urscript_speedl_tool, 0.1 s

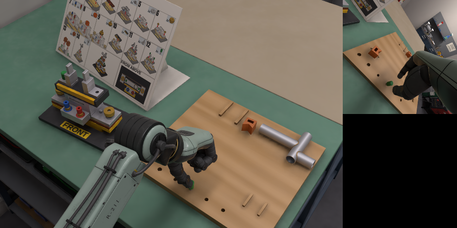R 43 738 516, 22 97 -13, 51 0 86, 13, tips 19 34 149, 21 79 150, 8 52 89, -13 48 79. Base. Camera 819, 0 73 69, 100 1 0

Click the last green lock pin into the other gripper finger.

speedl(in_tool([-0.005, -0.002, -0.003, 0.00, 0.00, 0.00]), a=5)
rq_move(227)
set_thumb([0.000, 0.000, 0.000])
set_index([0.000, 0.000, 0.000])
set_middle([0.000, 0.000, 0.000])
set_ring([0.000, 0.000, 0.000])
set_base([0.000, 0.000, 0.00])
